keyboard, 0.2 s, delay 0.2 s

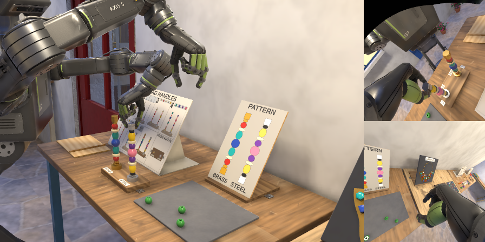R 19 147 864, -1 100 0, 97 1 -24, 20, tips 15 22 125, 15 72 125, 6 43 73, -10 40 66, -21 39 59. L -158 325 1097, 2 100 0, 99 -2 16, 8, tips 16 -31 124, 15 -63 126, 7 -45 63, -10 -43 56, -22 -42 50. Base. Camera 547, 0 27 96, 100 -2 0

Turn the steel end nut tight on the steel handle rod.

R> s1 L> s1 q12 z5 thumb 0 6 1 index -2 -6 1
